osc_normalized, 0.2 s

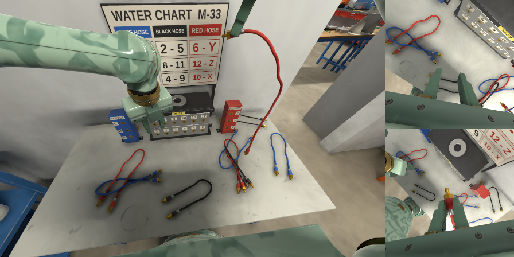R 494 -156 512, 12 25 -96, 87 -49 -1, 14. L 421 76 281, 11 5 -99, 42 -91 0, 32. Base. Camera 135 -9 580, 66 -8 -75, -12 -99 0

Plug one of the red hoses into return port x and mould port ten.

[0.000, 0.000, 0.000, 0.000, 0.000, 0.000, 1.00, 0.000, 0.000, 0.000, 0.000, 0.000, 0.000, 0.42, 0.000, 0.000, 0.000]
